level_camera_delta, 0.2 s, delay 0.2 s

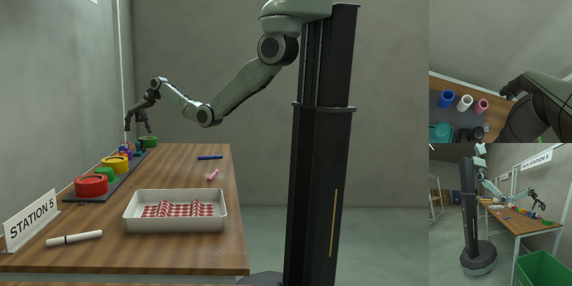R -390 277 1560, 0 100 0, -92 0 39, 115, tips 19 -13 147, 31 124 150, 8 126 150, -13 49 79. Base. Camera 1246, 0 22 98, 100 -1 0

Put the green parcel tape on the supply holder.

R500501500500500500500t500500500i500501500m500500500r500500500 B584493395
